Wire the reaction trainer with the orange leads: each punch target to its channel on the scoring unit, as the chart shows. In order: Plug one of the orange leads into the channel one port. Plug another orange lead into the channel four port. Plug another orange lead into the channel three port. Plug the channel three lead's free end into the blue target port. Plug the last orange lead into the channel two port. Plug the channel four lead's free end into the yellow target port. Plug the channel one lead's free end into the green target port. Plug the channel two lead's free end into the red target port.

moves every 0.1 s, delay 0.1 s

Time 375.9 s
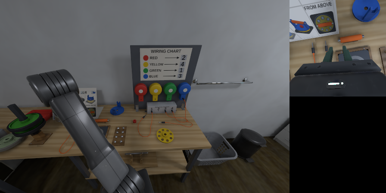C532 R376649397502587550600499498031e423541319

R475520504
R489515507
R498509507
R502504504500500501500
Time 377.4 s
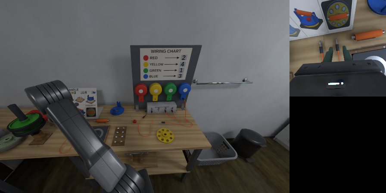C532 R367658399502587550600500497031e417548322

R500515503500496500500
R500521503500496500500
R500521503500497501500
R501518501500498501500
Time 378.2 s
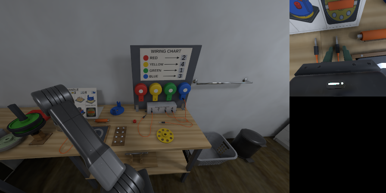C532 R366671401499587550600500503031e413555327

hold
R501499500
R501498500500500500468
hold
hold
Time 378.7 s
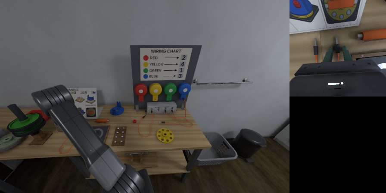C532 R366671401499587550600500503031e413555327

hold
hold
hold
hold
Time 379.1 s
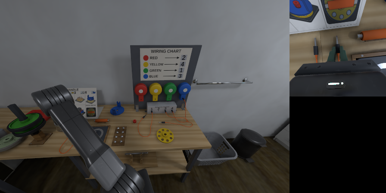C532 R366671401499587550600500503013e413555327

hold
R501488499
R501474500501499500500
R501458500502498500500
R500447500504497500500
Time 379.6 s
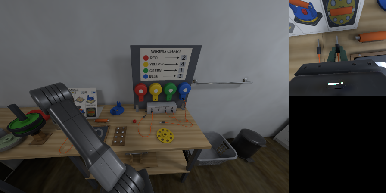C532 R366661401498586551600500505013e417549324

R498439501506494500500
R497436502508492501500
R497436502510491501500
R496436501511491502500
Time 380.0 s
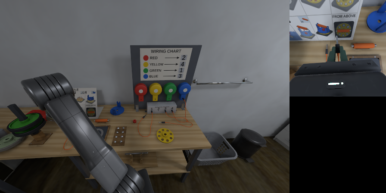C532 R364633402490579560599500516013e428537316

R496435501510491502500
R496435501510490502500
R496435502510490503500
R496435501510491503500
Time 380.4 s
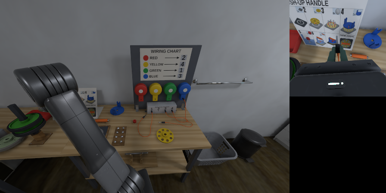C532 R362604403478569569595500531013e439528308

R496435501510491504500
R495435500509490504500
R496435500509490504500
R496435500509491505500
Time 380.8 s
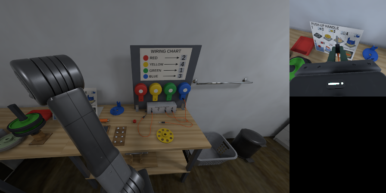C532 R359576403464557574590500544013e449523302

R496435500509491505500
R497435500509491505500
R501435500509492506500
R508435500508492505500
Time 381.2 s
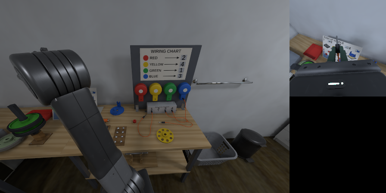C532 R358547403450543575583500556013e456520298

R518438499507494504500
R528443498505497504500
R540453499503500503500
R550463499502503502500
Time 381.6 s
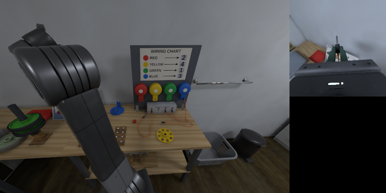C532 R370523403443535575580500560013e465517294

R558475499500506500500
R563485499498508498500
R564493500497509498500
R565499500496510498500
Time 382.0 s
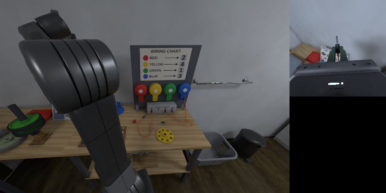C532 R396515403452536580586500552013e478515285

R565502499495511497500
R565502499495512497500
R565503500495512498500
R566503500495511498500
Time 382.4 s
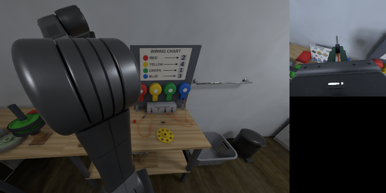C532 R425516403466543584593500537013e486515276

R566503499495511498500
R565503499495511498500
R565504499494511498500
R565507499494511499500
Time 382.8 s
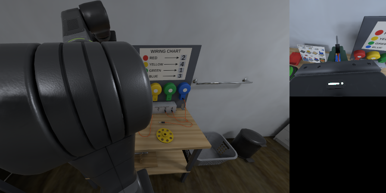C532 R454517403480550584597500523013e488515269

R563514499494511499500
R559523499493510498500
R551536500492508498500
R543547500491506499500
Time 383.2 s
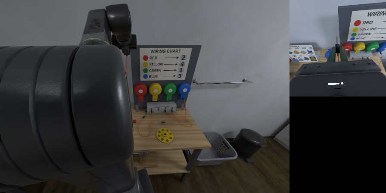C532 R479527403492559581600500509013e485516266

R532555500491504499500
R523560500492502499500
R517562500492501500500
R516562500493500500500
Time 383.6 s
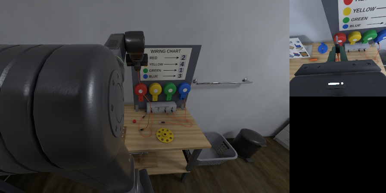C532 R491553403495568573600500506013e483515268

R517561501493500499500
R520559501493500499500
R522558502494500500500
R525557502495500500500
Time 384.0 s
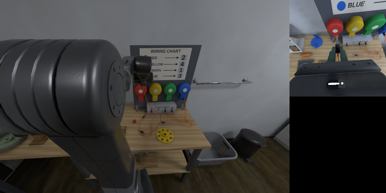C532 R500580404495575566600500506013e482515277

R527556503495500499500
R529555504495500499500
R530555504495500499500
R531554504495500500500
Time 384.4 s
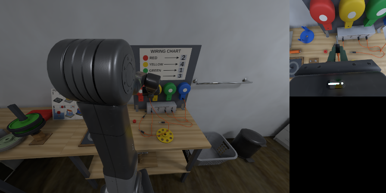C532 R513605406496580560600500507013e484516293

R531553504495501500500
R530553504496501499500
R530553503496500499500
R530553504496500500500
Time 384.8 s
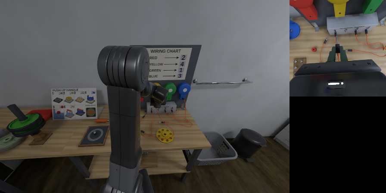C532 R526629408496584555600500507013e493520313

R526553511496500500500
R521552517497500499500
R514545523498500499500
R507537527
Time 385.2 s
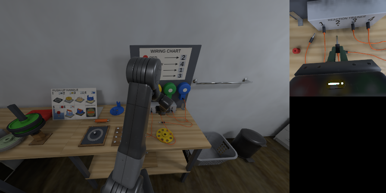C532 R536652415496586550600500507013e503531334

R500527525
R498519521
R498511514
R499507508
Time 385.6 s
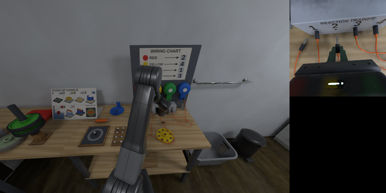C532 R536662425496587550600500507013e505539345

R499502503
hold
hold
hold
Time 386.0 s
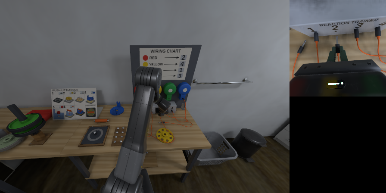C532 R536663426496586550600500507013e505540346

hold
hold
R499499499
R498499499
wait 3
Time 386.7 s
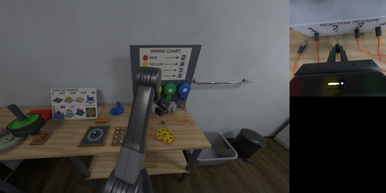C532 R536663426496586550600500507013e505540346

R499499502
R498499506
R498499508
R499499508
R499499509
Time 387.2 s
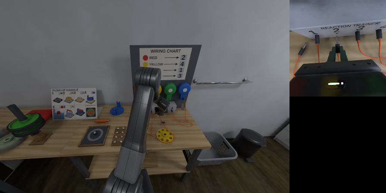C532 R535663429496586550600500507013e504541348

R499500508
R499499505
R499498501500500500500
hold
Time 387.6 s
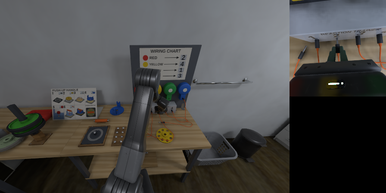C532 R535663432497587550600500507013e504543349

hold
R499499505
R499499511
R498499514
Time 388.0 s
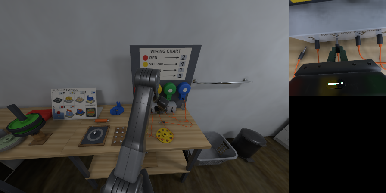C532 R535663433497587550600500506013e504544351

R498499514
R499498515
R499499512
R499499508
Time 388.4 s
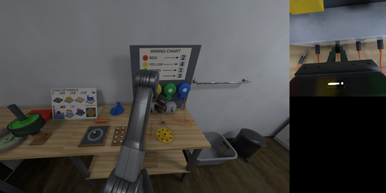C532 R535663438496587548600500507013e504545353

R499499507
R499499502
R499499497
R499499496
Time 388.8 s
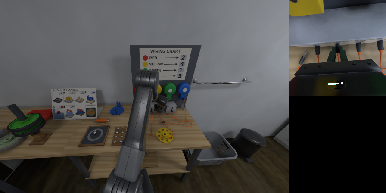C532 R535663437497587549600500506013e503545352

hold
hold
R499498498500500500519
hold
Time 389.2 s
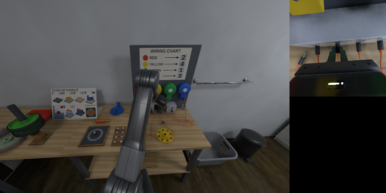C532 R535663437497587550600500506013e503545351

R499498499
hold
R500499500
hold
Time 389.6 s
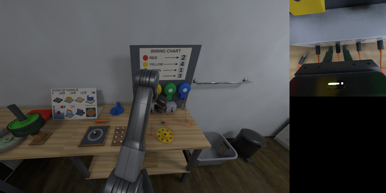C532 R535663437497587550600500506032e504545352

hold
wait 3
R500490494
R500480487500499500500
R502473475500494500500
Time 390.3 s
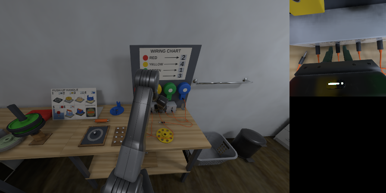C532 R535660436497587550600500506032e503542348

R504472463500488500500
R507479453500479500500
R509489446500472500500
R511494445500468500500
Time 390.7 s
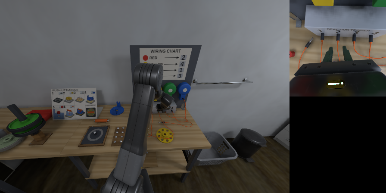C532 R538651419485587548595499530032e508533335

R511495448499465500500
R510497460499464500500
R510499476499463501500
R510503495499463501500
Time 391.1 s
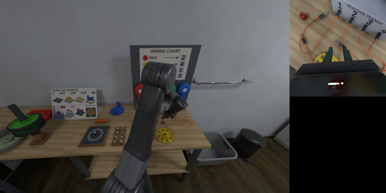C532 R543649400463587534567499574032e517534332

R510505510500464500500
R509506519500465500500
R507507521500468500500
R500511517500477500500
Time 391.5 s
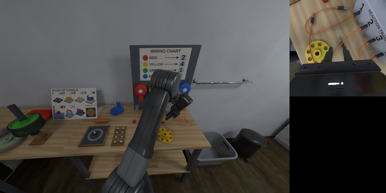C532 R547651404451587509519500598032e523547345

R493514510500486500500
R491512504500493500500
R493508501
R496504499
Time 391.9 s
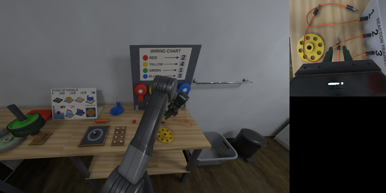C532 R545657408450586499499500600032e523553351

hold
R499499499
hold
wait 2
R504508499500500497500
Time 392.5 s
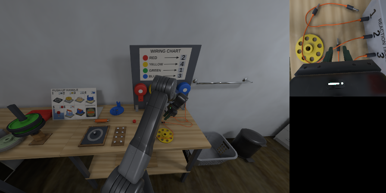C532 R544657409450586500499500600032e523552351

R509517499500500494500
R510521499500501494500
R510522498500502494500
R505521498500502494500
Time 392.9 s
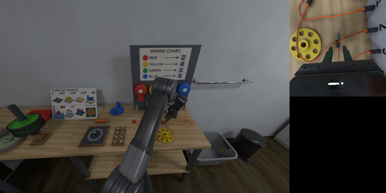C532 R549666408457590500501500600032e524556353

R498517499501501496500
R489509500501500501500
R484502499500500505500
R487499499500500507500
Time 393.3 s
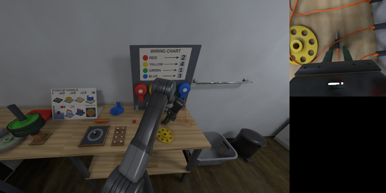C532 R545671408457590501502500600032e523557355

R492498499501500508500
hold
R499499499500500502500
hold
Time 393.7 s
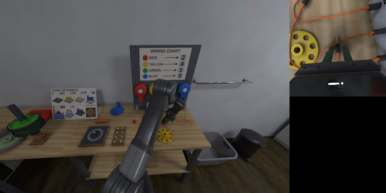C532 R543671409450587501502500600032e525558355

R499499499500500500468
hold
hold
hold
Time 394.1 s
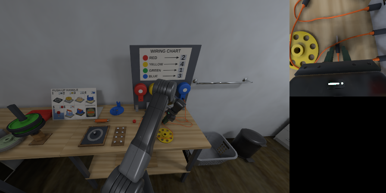C532 R543671409450587501502500600014e525558355

hold
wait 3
R501499500500507500500
R503498501500515500500
R505498502500524500500
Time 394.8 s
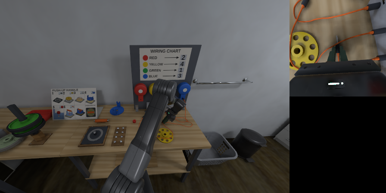C532 R543671409450587505509500600013e526557354

R507497503500531500500
R509497502500534500500
R510497502501536500500
R510497503500537499500
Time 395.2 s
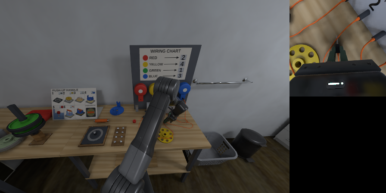C532 R547670410458587527554500584013e526551348

R511497502500537499500
R511497501500537500500
R512495500500537500500
R511487499500534499500
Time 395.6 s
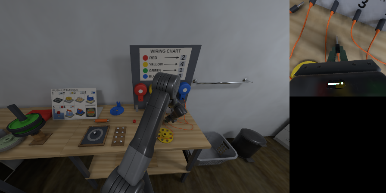C532 R552669412479587545591501541013e522544343

R508477498500530499500
R499461497500518500500
R489450499
R474452506
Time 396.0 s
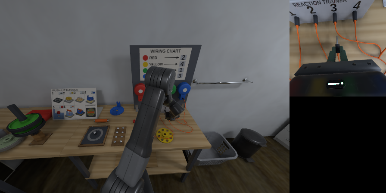C532 R554656411497587550600500506013e512534334

R461461514
R456466519
R456468521
R463474524
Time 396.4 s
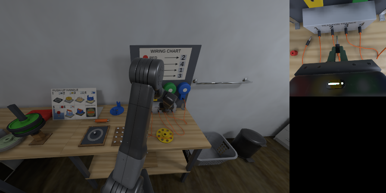C532 R537639418497587549600500506013e499527328

R472481527
R483491527
R492497525
R497500518
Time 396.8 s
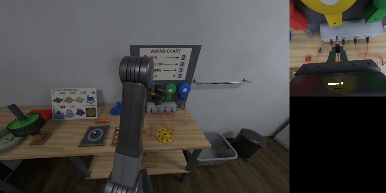C532 R527633430497587549600500506013e495529333

R499499510
R500499503
hold
hold
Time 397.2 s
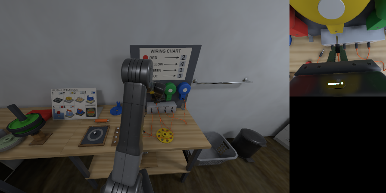C532 R526633434497587550600500506013e495530334

hold
R499499502
R499499506
R499499508
R499499508
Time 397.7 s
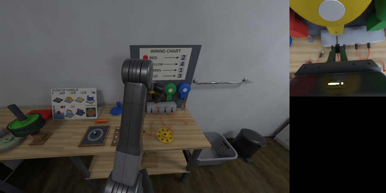C532 R526633436497587550600500506013e495531336

R499499509
R499499508
R499498505
hold
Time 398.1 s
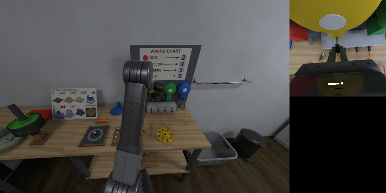C532 R526633440497587549600500507013e495533339

hold
hold
R499499504
R499499510
R499499514
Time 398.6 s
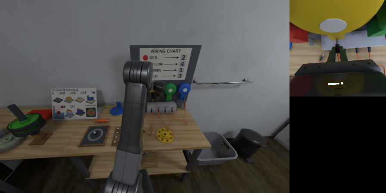C532 R526633441497587549600500507013e495534340

R499499514
R499498515
R499499513
hold
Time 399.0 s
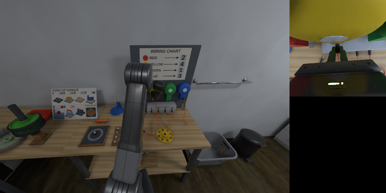C532 R526633446496588548600500507013e495536344

hold
R500499501
R500499496
R500499495
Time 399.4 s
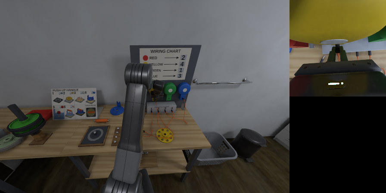C532 R526633446497587549600500507013e495535342

hold
hold
R500498497500500500519
R500498498
R500498499
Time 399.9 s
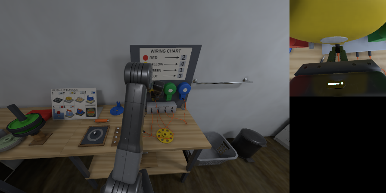C532 R526633445497586550600500507013e495535342

hold
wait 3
R499499499
hold
hold
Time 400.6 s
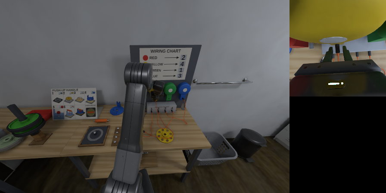C532 R526633445497587550600500506032e495535342

R499489493
R497479486500501500500
R487476476500506500500
R473481470500511500500
R460495468500516499500
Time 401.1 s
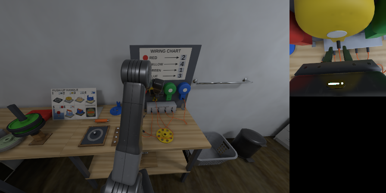C532 R522625438500587550600500500032e490528331

R455512470500520499500
R458527475500520500500
R465536479500520501500
R471543482500519501500
